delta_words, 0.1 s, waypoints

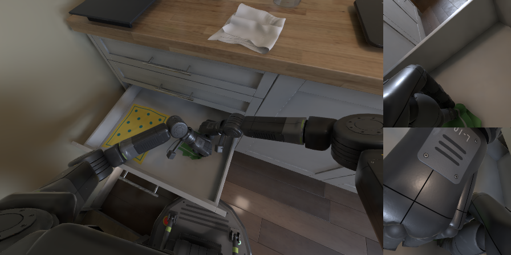R 28 664 287, -1 100 0, -88 -1 48, 0, tips 14 36 125, 20 50 125, 4 50 126, -13 47 122, -28 49 109. L 4 661 199, 1 100 0, -93 0 37, 0, tips 13 -36 126, 17 -50 125, 3 -51 126, -13 -47 121, -27 -49 109. Base. Head 14 46. Camera 1153, -6 88 46, 100 7 0

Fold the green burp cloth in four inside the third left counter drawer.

R up 25 tipaway 0t503527489i499486494m500492496r500501500l500500500 L up 25 tipleft 1t505472489i502514495m501507497r500499500l500499500 B500500500 E498501
